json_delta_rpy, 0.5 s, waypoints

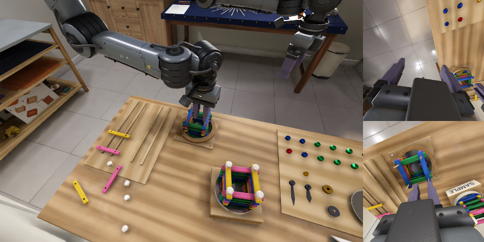R 464 -40 128, 0 1 -100, 94 33 0, 23. L 594 271 220, 0 0 -100, 0 -100 0, 94. Base. Camera 705 -351 556, -48 44 -76, 70 71 -3

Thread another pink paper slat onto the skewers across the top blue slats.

{"right": {"position": {"x": -23.8, "y": -153.1, "z": -16.7}, "rotation": {"roll": -0.3, "pitch": 0.1, "yaw": -33.4}}, "left": {"position": {"x": -0.2, "y": -1.0, "z": -0.2}}, "base": {"forward": 0.0, "left": -0.1, "turn_left": 0.0}}
